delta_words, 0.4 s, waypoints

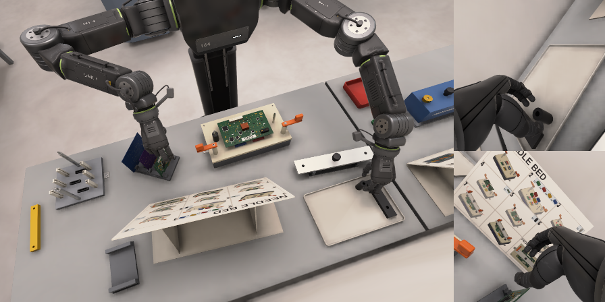R -216 603 324, 0 100 0, 30 0 -95, 36, tips 13 15 105, 20 64 105, 6 64 105, -9 34 55, -18 33 50. L 397 732 256, 0 100 0, 5 0 100, 34, tips 12 -16 104, 20 -63 106, 5 -63 105, -8 -33 55, -18 -33 50. Base. Camera 794, -6 89 46, 100 7 0

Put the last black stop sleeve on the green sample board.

R right 0t500500500i500501500m500500500l500500500 L down 24 near 1 tipaway 0 close 13t500494500i500511500m500508500l500500500 B500500500
